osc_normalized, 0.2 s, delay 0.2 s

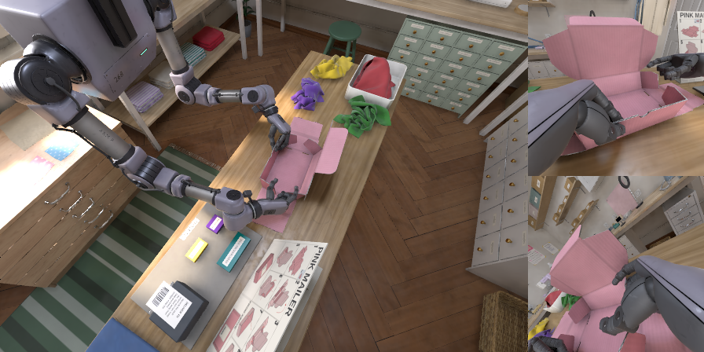R 601 -68 897, 6 97 -23, 99 -9 -12, 42, tips 15 7 124, 24 84 125, 5 44 74, -11 40 66, -27 38 60. L 508 108 860, 1 -58 -81, -99 9 -8, 0, tips 16 -36 124, 21 -48 125, 5 -50 124, -11 -49 121, -28 -49 109. Base. Camera 680 -464 1669, -19 46 -87, 94 35 -2

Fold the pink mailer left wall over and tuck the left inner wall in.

[0.000, 0.000, 0.000, 0.000, 0.000, 0.000, 0.17, 0.000, 0.020, 0.000, -0.001, -0.001, -0.004, 0.000, 0.000, 0.000, 0.000, 0.000, 0.008, 0.000, 0.000, 0.000, 0.000, 0.000, 0.000, 0.000, 0.000, 0.000, 1.00, 0.000, 0.000, 0.000, 0.000, 0.000, 0.000, 0.000, 0.000, 0.000, 0.000, 0.000, 0.000, 0.000, 0.000, 0.000, 0.000, 0.000, 0.000]
